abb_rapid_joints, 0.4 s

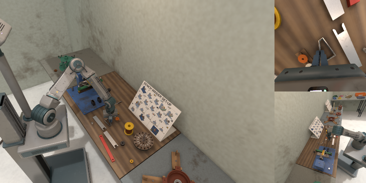R joints -47 57 -53 118 70 46 46, 498 45 834, 0 0 -100, -99 11 0, 4. Torso joints 558. Base. Camera 311 -853 2033, 30 67 -68, 94 -33 9
MoveAbsJ [-47.3,57.3,-52.8,117.6,70.0,45.5,45.8], vmax, fine, tool0;
g_MoveTo 4.2;
Set_torso [557.8];
Set_base [0.0,0.0,0.0];

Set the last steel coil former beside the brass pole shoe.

MoveAbsJ [-53.8,53.9,-58.5,118.0,64.8,49.6,52.3], vmax, fine, tool0;
g_MoveTo 0.2;
